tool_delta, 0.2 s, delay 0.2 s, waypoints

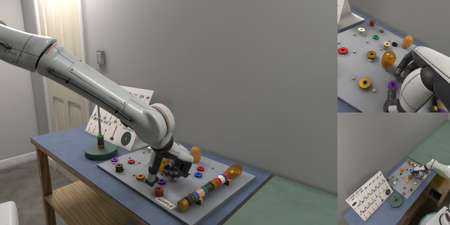R -23 406 714, -21 96 16, 63 1 78, 22, tips 24 36 154, 24 97 157, 9 62 105, -14 57 94, -30 55 85. Base. Camera 429, 0 24 97, 100 0 0

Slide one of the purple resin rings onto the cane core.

R498500504500500500492t501505501i500494500m501500500r500500499l500500500 B501499500
